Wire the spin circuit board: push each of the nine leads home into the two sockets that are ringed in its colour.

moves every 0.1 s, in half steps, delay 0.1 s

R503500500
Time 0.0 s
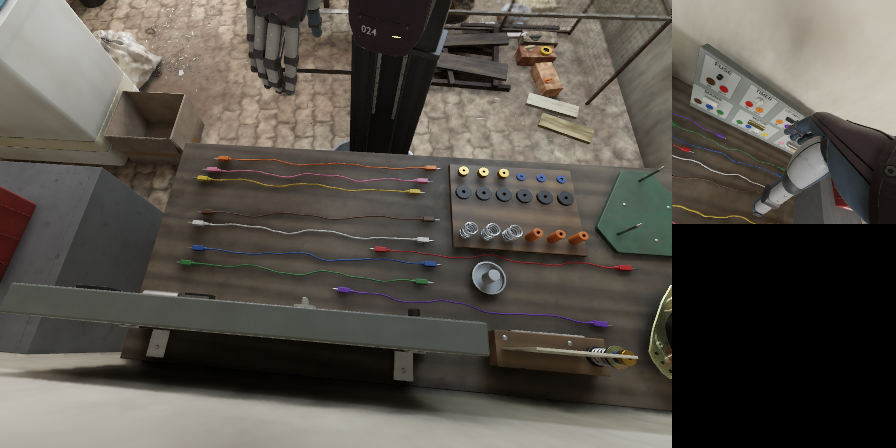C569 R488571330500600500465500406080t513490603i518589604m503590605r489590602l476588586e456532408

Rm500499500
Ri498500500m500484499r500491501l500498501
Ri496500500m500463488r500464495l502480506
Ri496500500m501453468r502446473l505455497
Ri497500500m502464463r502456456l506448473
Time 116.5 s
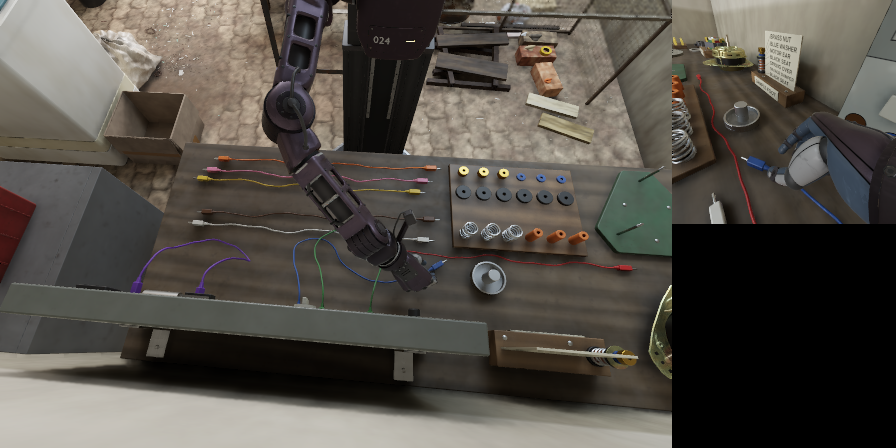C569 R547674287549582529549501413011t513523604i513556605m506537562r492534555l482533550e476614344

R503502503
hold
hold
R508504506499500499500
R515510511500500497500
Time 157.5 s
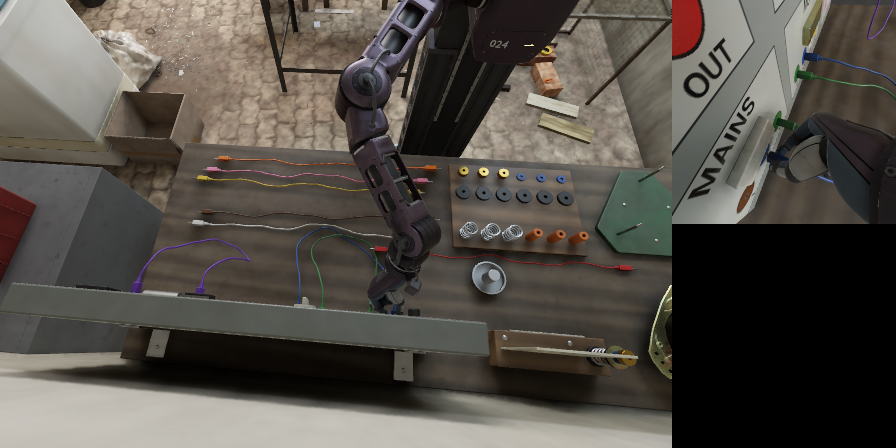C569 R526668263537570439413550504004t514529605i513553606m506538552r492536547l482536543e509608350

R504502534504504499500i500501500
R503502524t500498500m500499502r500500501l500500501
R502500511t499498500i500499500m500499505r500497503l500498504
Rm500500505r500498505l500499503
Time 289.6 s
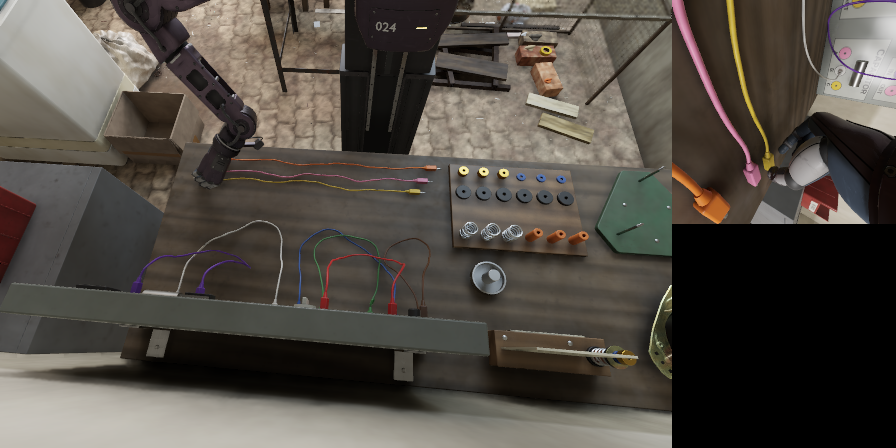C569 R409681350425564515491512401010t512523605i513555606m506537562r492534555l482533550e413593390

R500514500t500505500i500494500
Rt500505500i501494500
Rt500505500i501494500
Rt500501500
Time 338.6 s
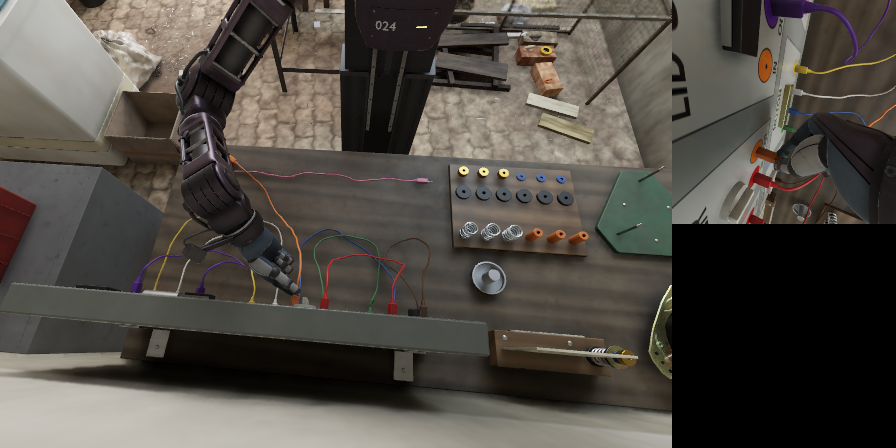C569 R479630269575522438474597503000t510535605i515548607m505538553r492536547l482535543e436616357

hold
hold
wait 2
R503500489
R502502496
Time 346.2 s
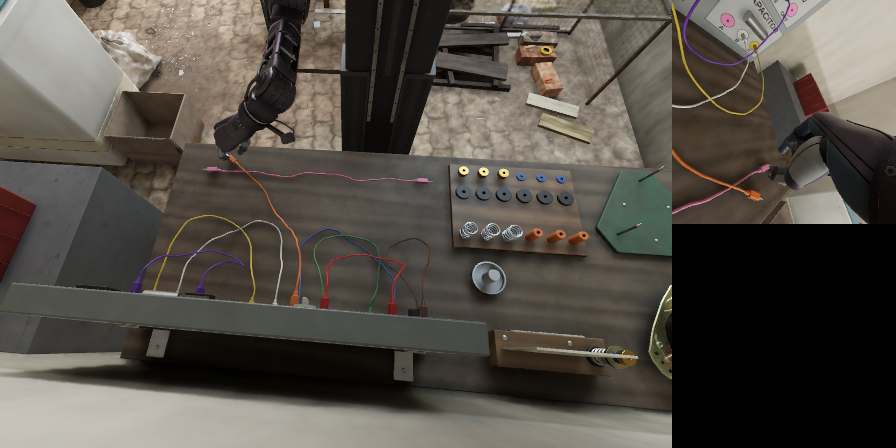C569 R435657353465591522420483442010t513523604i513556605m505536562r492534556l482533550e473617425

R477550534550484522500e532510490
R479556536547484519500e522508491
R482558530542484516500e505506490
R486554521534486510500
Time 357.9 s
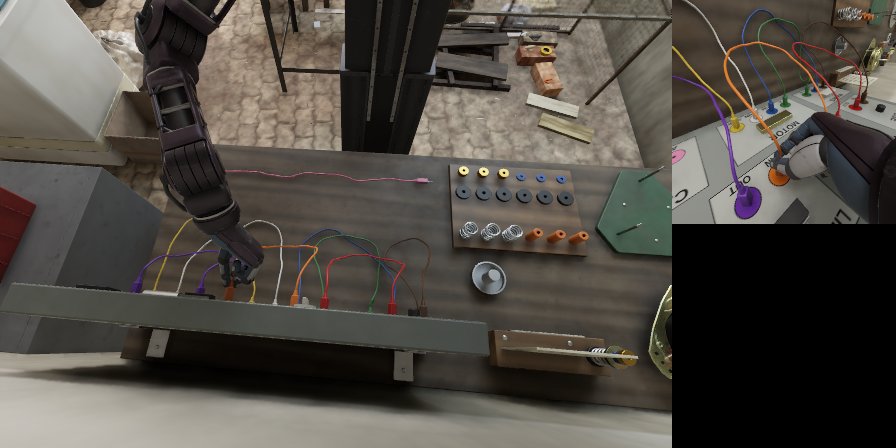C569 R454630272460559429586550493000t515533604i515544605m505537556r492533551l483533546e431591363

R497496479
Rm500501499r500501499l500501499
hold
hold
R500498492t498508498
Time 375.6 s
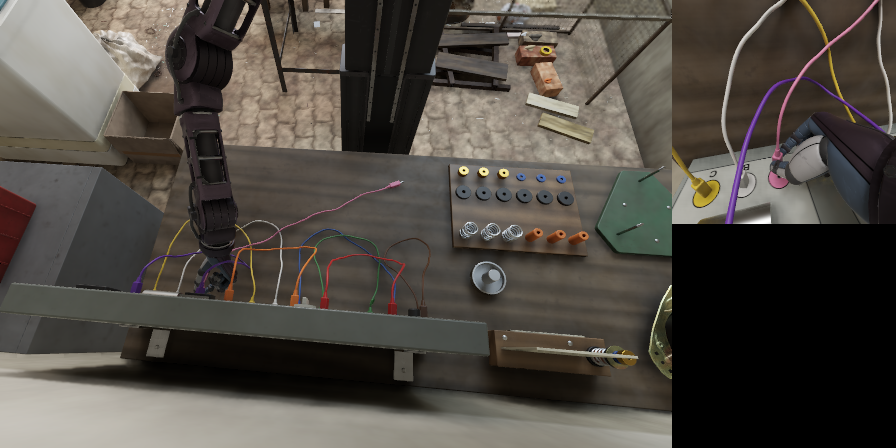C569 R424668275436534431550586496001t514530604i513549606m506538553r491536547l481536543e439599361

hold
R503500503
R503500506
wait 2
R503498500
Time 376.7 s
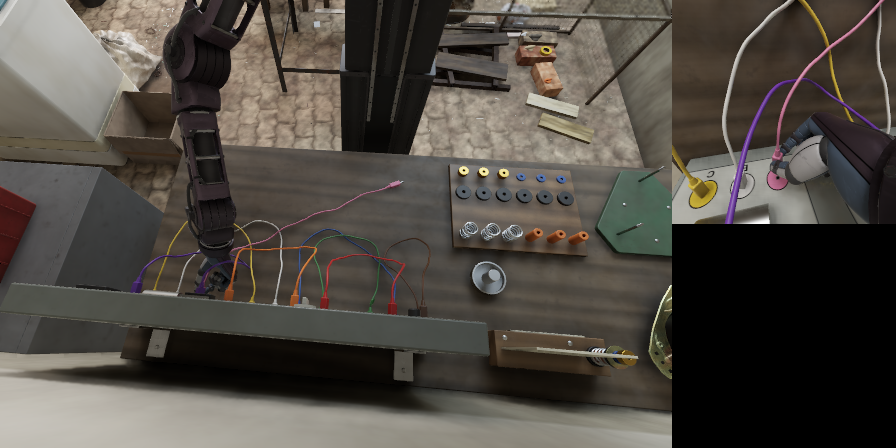C569 R424668274441537428550586503001t514530604i513549606m506538553r491536547l481536543e438596359

R502498496503498500500t500511497i502487496
R503496494
R503498492t501511496
R502498490
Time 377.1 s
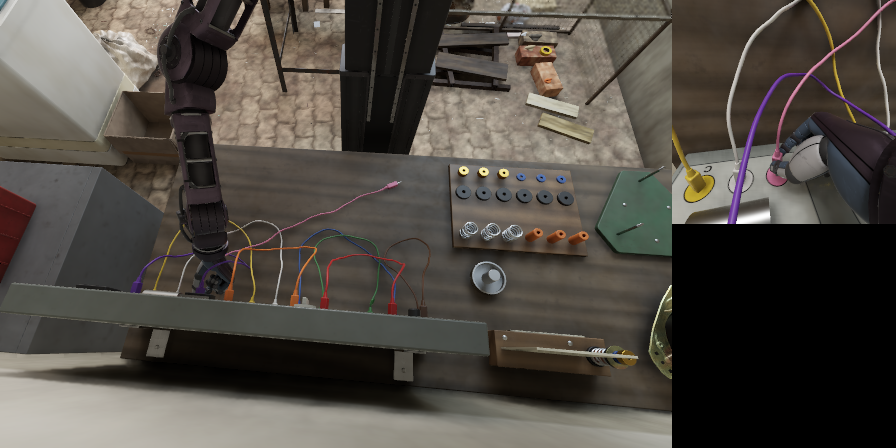C569 R424668273443539428550586506001t513530605i513549606m506538553r491536547l481536543e439596358

R502498487
R501498486t501513496i503486495
R501498486t500515494i503484493
Rt500518493i503481492
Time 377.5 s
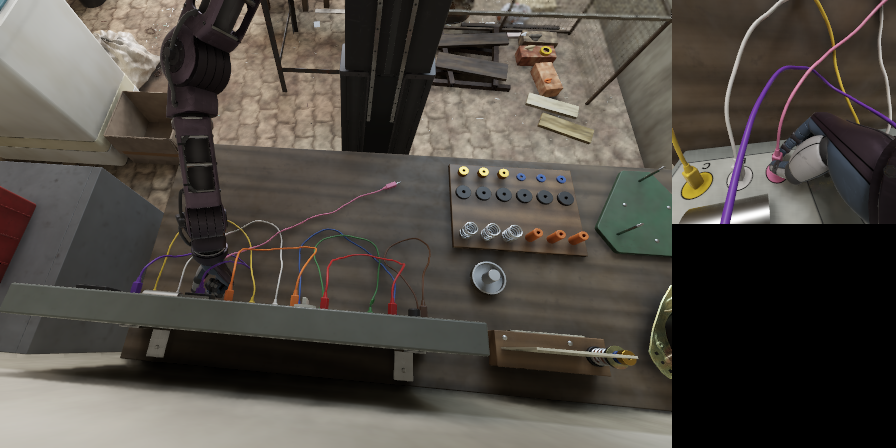C569 R424668271443539428550586506001t514530604i514549606m506538553r491536547l481536543e441596355

Rt501520492i503479490
Rt501522491i504477489
Rt501524489i503474487
R502498496t500512495i502487495
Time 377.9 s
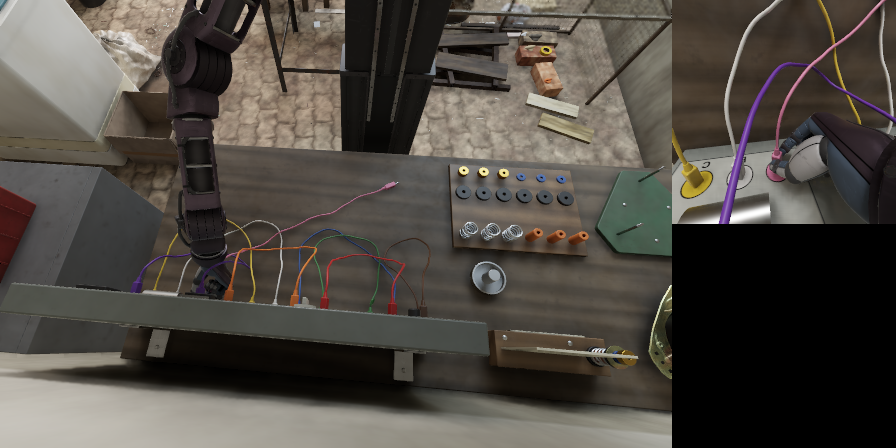C569 R424668271443539428550586506000t514531604i513549606m506538553r491536547l481536543e441596355

R503498500497500500500t500499500i501500500
R504498504497502500500t500498500i501502500
R502500509496504501500t500496500i501504500
R502502517494508503500i501503500
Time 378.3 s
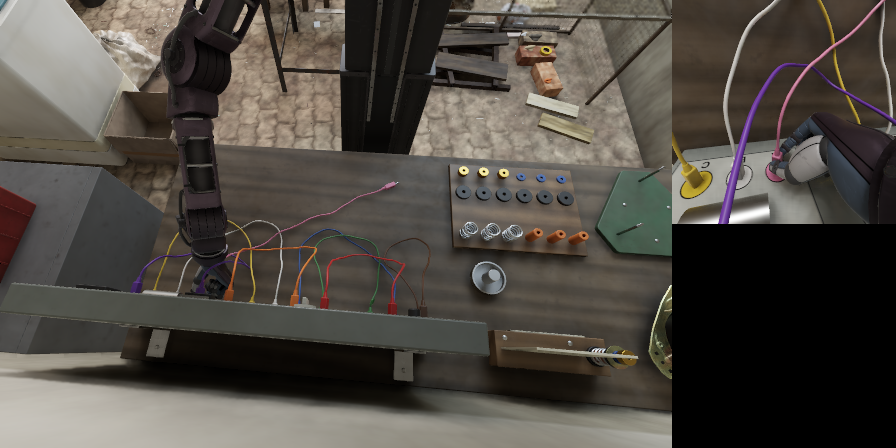C569 R424668271442538428551586504003t514528604i514551606m506538553r491536547l481536543e440596357

R505504526491512502500
R505504526492510500500i500501500m500499503r500499503l500498502
R502500514494506500500t499500500i499500499m500498506l500499502
Rm500498506r500498506l501498505
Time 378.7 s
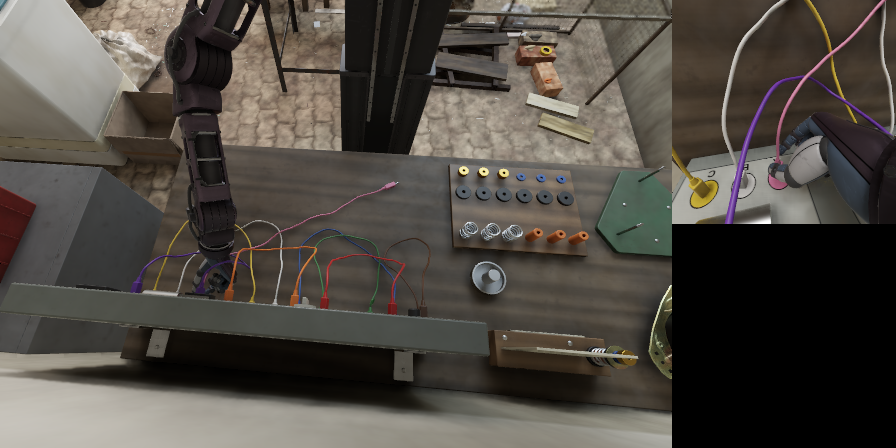C569 R424669275437534430550586496006t514526604i514553606m506538554r491535548l481534544e439599362

Ri499500500m500500506r500499503l501499502
Rt499499500i499500500m500500502l500500501
Rt499503500i499496500m500500503r500500504l500500503
R503496500i500495500
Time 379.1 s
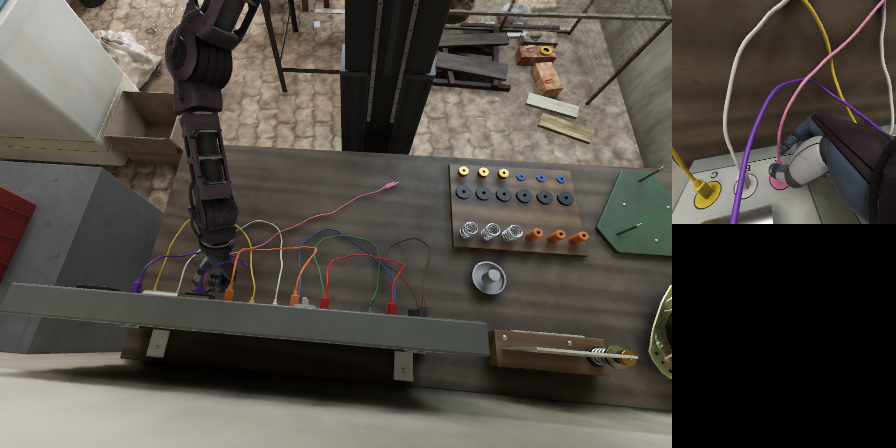C569 R424669275436533430550586496006t513526604i513553605m506536560r491534552l482534547e439599362

Ri501495500l501499503
R501496499t500503500i501495500
Rt500503501i500495500
Ri500495500
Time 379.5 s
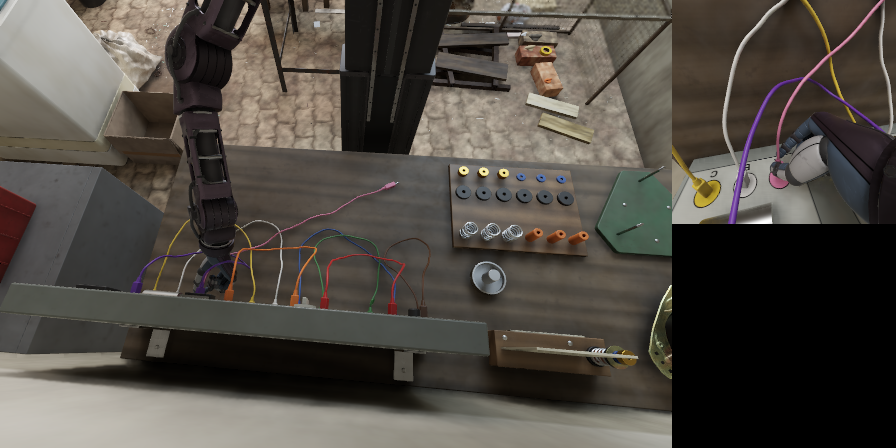C569 R424668275436533430550586496000t513530604i514547606m506536562r491534556l482533550e439599362

R503498497t500504500i500499499
R502498493t500505498i501494498r500500499
R503498486t501510497i502488496m500500498r500500497l500500498
R504496480m500500497
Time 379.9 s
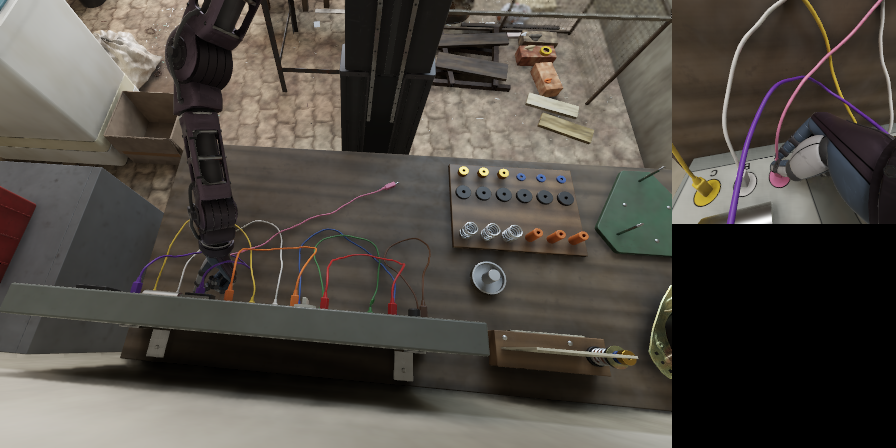C569 R424668275436533431550587496000t513530605i514544606m506536562r491534555l482533550e440599360

R504496480t500512497l501500498
R507496480m500500497r500500498l501501498
R504496480m500500497r500500498
R501500480
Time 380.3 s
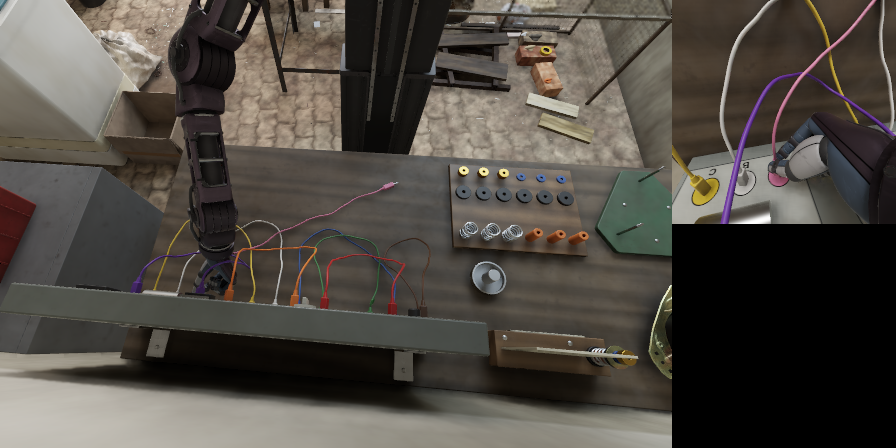C569 R424668274436534431550587496000t515528606i514542605m506536558r491534552l483533547e441599359

Rt498514496i501491497m500500497r500500498l500500498
R498494480
hold
Rm500501499r500501498l500501499
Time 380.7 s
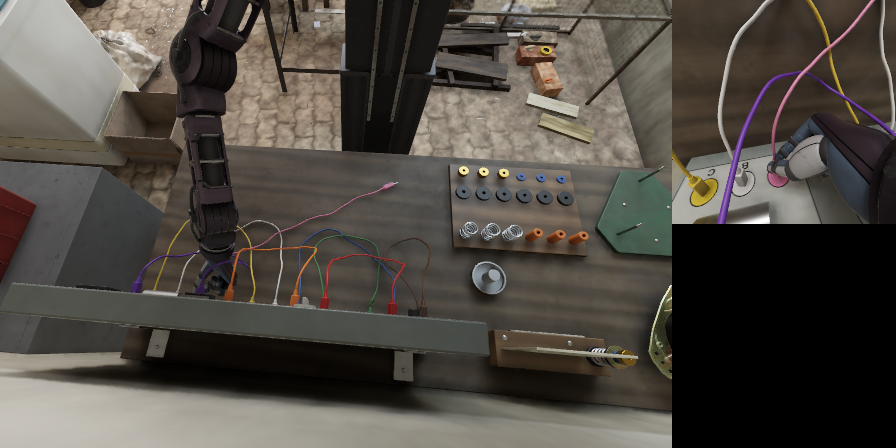C569 R424668273436534431550587496000t516529606i514542605m506536555r492534550l482533545e441599359

hold
hold
R502496482t498517495i502487495m500501499r500501499l500501499
R505496482t499518494i503486494r500501499
Rt498518494
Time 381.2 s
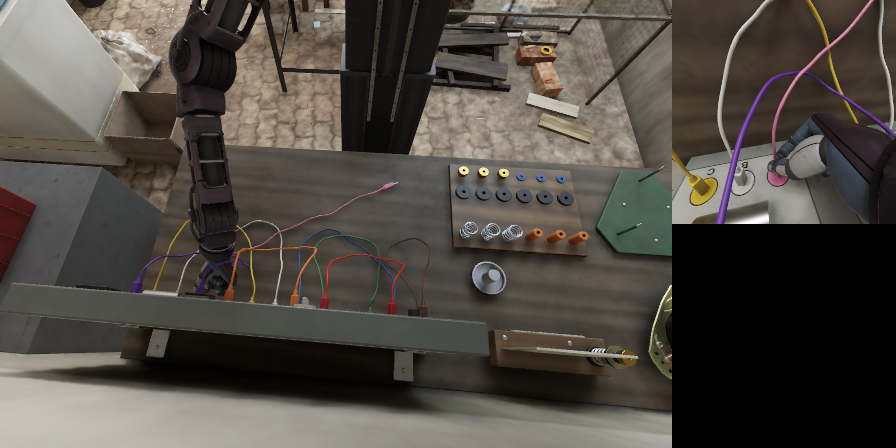C569 R425668273436534431550587496000t516530606i515543606m506538554r492535548l482535544e441599358

R502498485m500500499r500501499l500500499
R501496486
R498496486
hold
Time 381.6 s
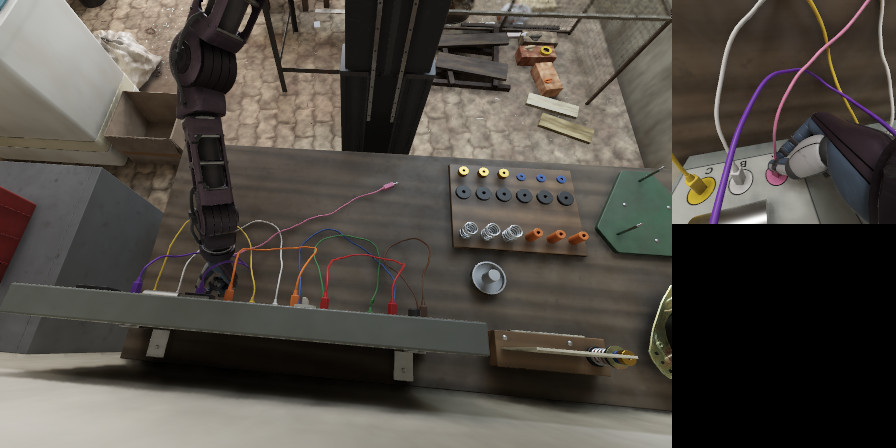C569 R425668273436534431550587496000t516530606i514544606m506538553r492536547l481535543e442599358

R501498486
hold
R501496486
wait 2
R497498494
R496498504
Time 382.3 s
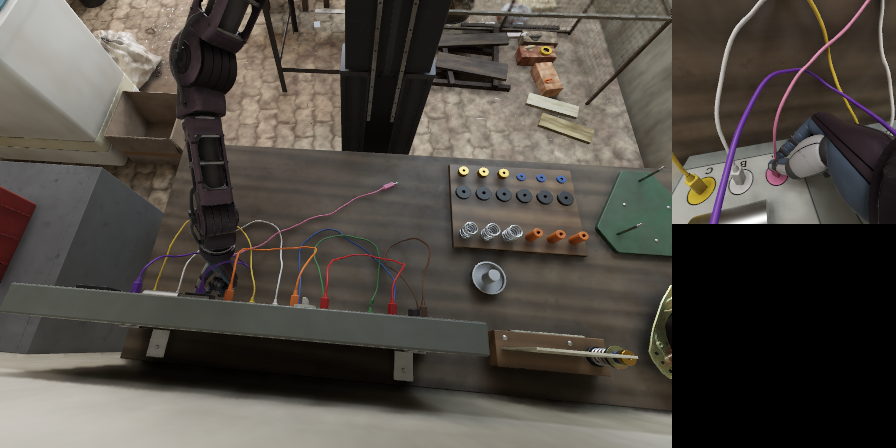C569 R425668273436534431550587496000t516531606i514544606m506538553r492536547l481535543e441599358

R495498507
R497500508
Rt500510496i502490496m500499502r500499501l500500501
R501498510t499500498i500502499m500500505r500498505l501498505
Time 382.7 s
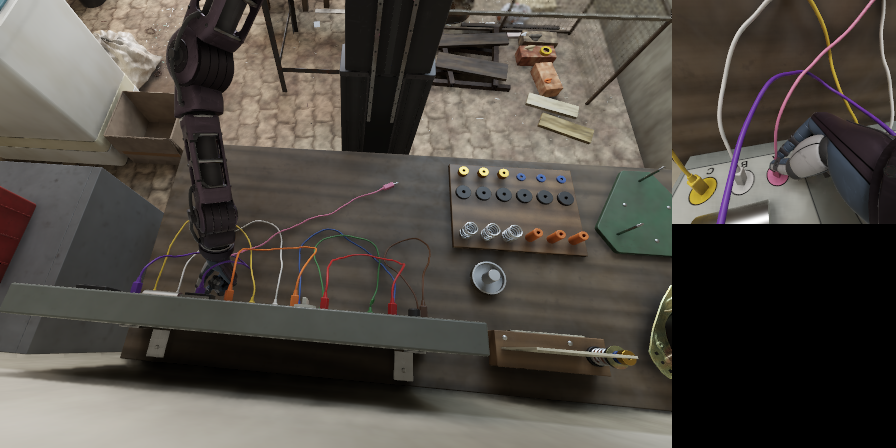C569 R424668273437533430550586496000t513531605i514545606m506538553r492536547l481535543e440599360

R506494519t499493499i499510499m500499509r500498507l501499504
R513492532t500491499i499511499r500499504l501499505
R526486552500502497500i499510499m500499503r500500502l500499503
R539482575499506493500t500496500i499504500m499500502r500500502
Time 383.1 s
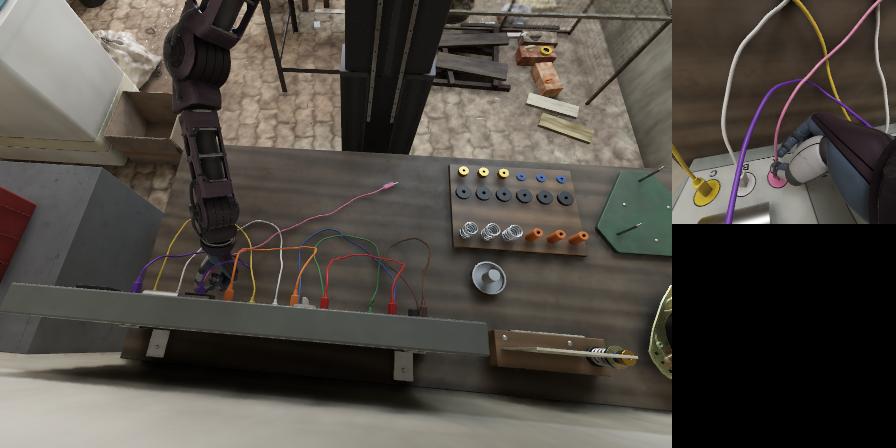C569 R426667278436534431550586496007t512525604i513554605m506537561r492534553l482533548e436599367

R550476587496514484500l500500501
R557474589494520476500
R563472586494524467500
R567472582497526462500
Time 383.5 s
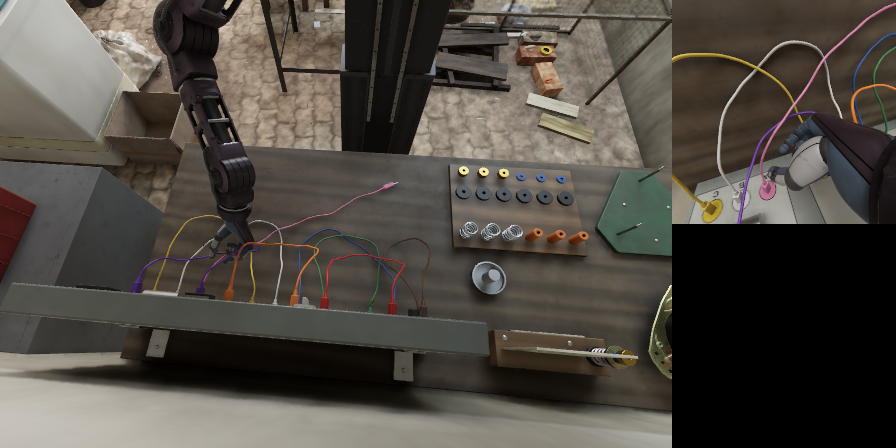C569 R436662297434541437561578487011t512523604i512556605m505536563r492534555l482533550e429597383

R569472575501528456500i500499500
R568474568501530453500
R564476558504530451500
R559476549506528451500
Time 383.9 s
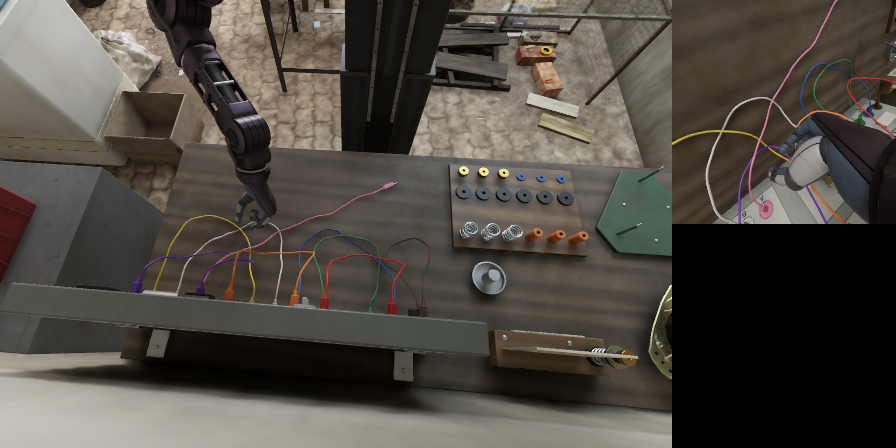C569 R451657313439562450579555472011t512523604i512556605m505536563r492534555l482533550e426594393

R556478544509526451500
R553480541511526452500e494490529
R552484536513526452500
R554486535516526453500
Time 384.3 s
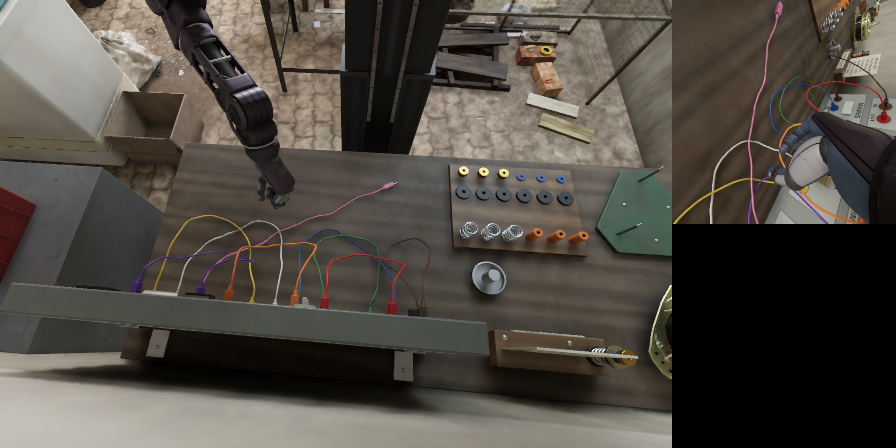C569 R463653323457584466587527459010t512523604i513556605m505536563r492534555l482533550e425592399

R554490532519524453500
R552492531520524454500
R555496528522526456500
R560500527522526456500
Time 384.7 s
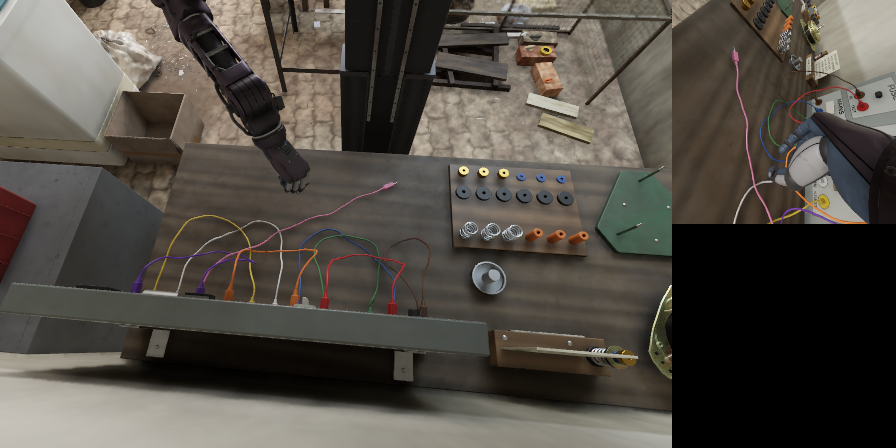C569 R475652331484598484583504444010t512523604i513556605m505536563r492534555l482533550e425593402

R563506524525526456500
R564510520527526459500
R569518516529526460500
R574526513529526463500
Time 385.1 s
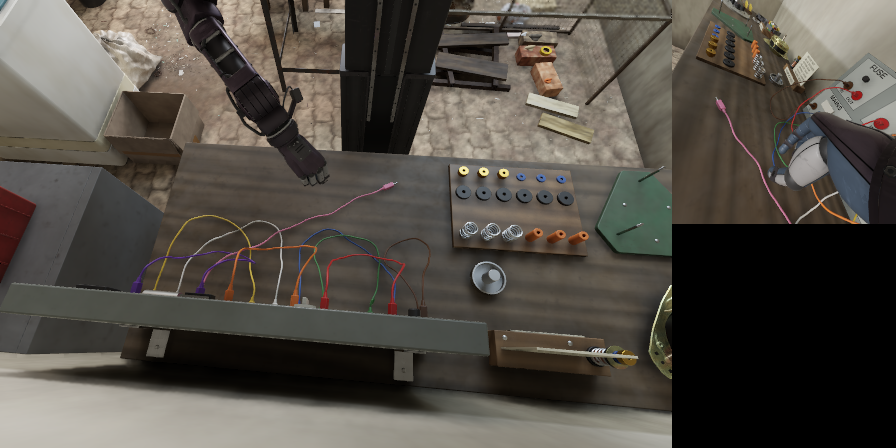C569 R489653336515599503569492429010t512523604i513556605m505536563r492534555l482533550e431599404

R585534509530528465500
R590542507530528467500
R592552508530526470500e582560512
R583556508525524477500
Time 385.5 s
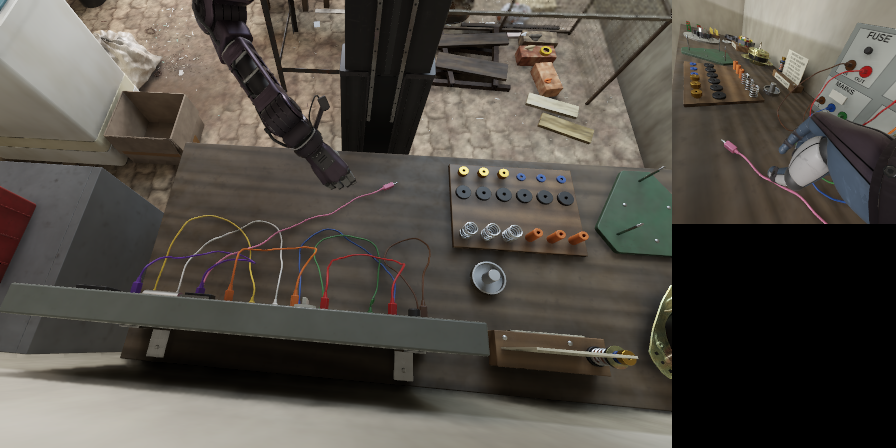C569 R508661339542589518551494414010t512523604i513556605m505536563r492534555l482533550e446612406

R565556509519518482500
R542552508513514488500
R524542505
R511528503
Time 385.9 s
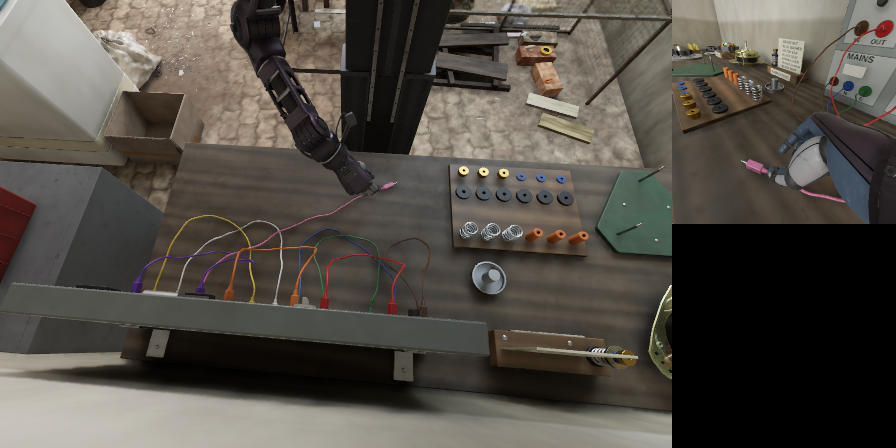C569 R521673341555580524539500408010t512523604i513556605m505536563r492534555l482533550e456618406

R506512500
hold
hold
R500500500
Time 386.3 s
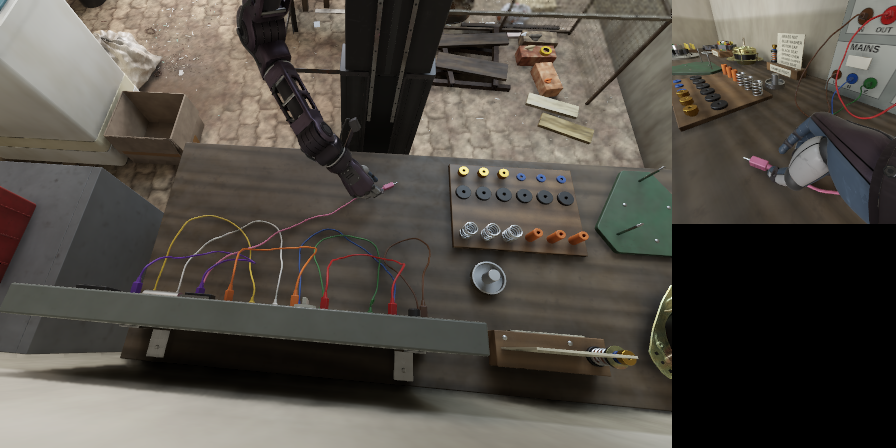C569 R522675341555580523539500408010t512523604i513556605m505536563r492534555l482533550e457618406

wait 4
R501502499
R502502496
hold
hold
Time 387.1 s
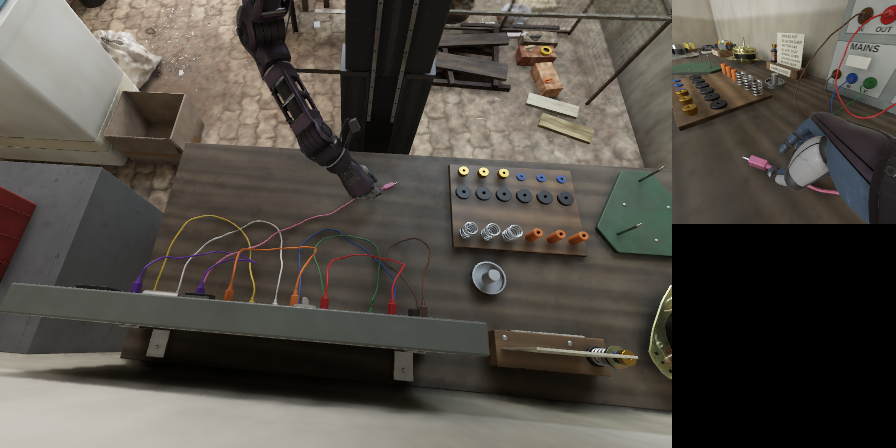C569 R521675341555580523539500408010t512523604i513556605m505536563r492534555l482533550e457618406

hold
R508504503
R517510506
R525518510500500503500
R528522510500498506500
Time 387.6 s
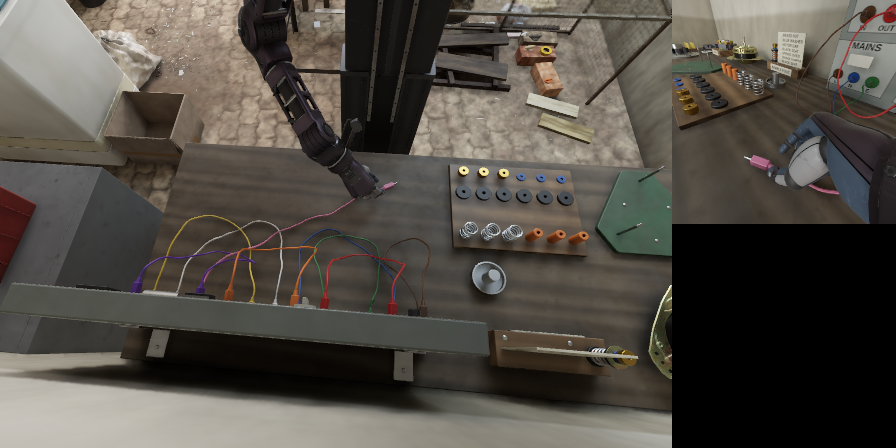C569 R523677342555580523539500408010t512523604i513556605m505536563r492534555l482533550e460619406

R521524508
R511524503498500504500t500504500i500496500
R506518500499500501500
R504510499t500504500i500496500
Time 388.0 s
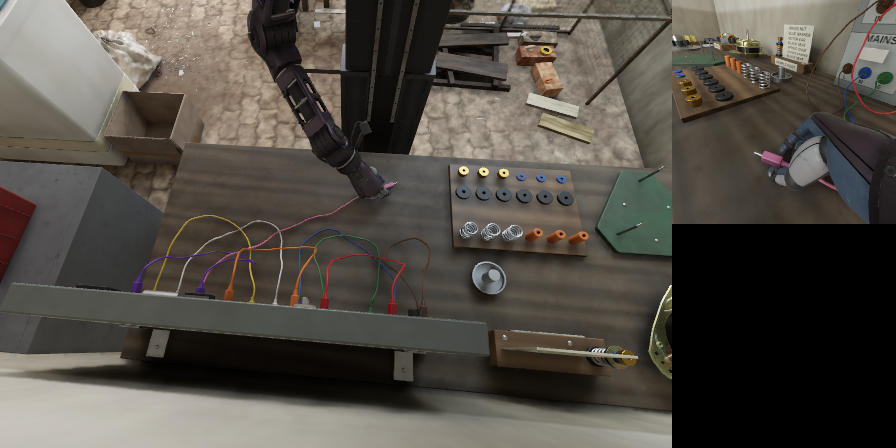C569 R527681343553582523540500408008t513524604i513554605m505536563r492534555l482533550e463620406

R503510503t499504500i500496500
Rt499504500i501496500
Rt499505500i501495500
R501508504t498505500i500495500
